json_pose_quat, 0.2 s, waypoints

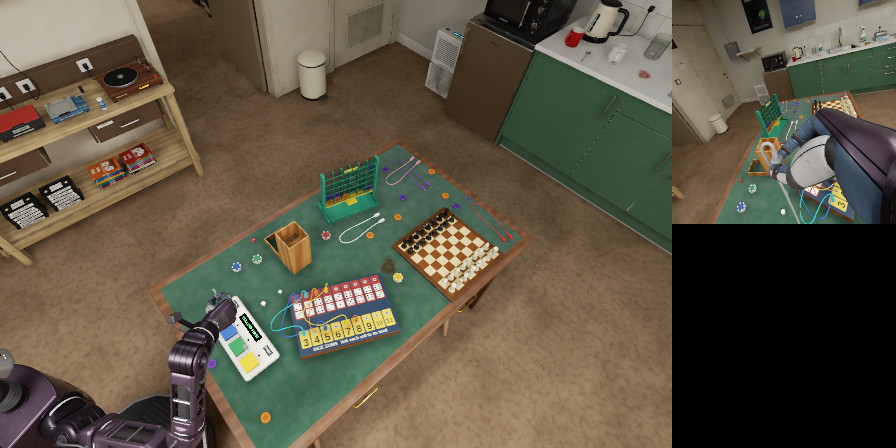R 478 -352 561, 44 69 -57, 84 -54 0, 1, tips 12 31 104, 13 51 106, 6 37 55, -8 35 49, -18 34 44. Base. Camera 243 -818 1472, 52 27 -81, 46 -89 0
{"arm": {"position": [0.478, -0.352, 0.561], "rotation": [0.224, -0.777, -0.426, -0.405], "gripper": 0.001, "thumb": [0.012, 0.031, 0.104], "index": [0.013, 0.051, 0.106], "middle": [0.006, 0.037, 0.055], "ring": [-0.008, 0.035, 0.049], "little": [-0.018, 0.034, 0.044]}, "base": [0.000, 0.000, 0.000]}

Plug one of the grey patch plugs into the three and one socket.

{"arm": {"position": [0.478, -0.352, 0.562], "thumb": [0.014, 0.039, 0.102], "index": [0.014, 0.042, 0.104], "little": [-0.018, 0.035, 0.044]}, "base": [0.004, -0.021, 0.040]}
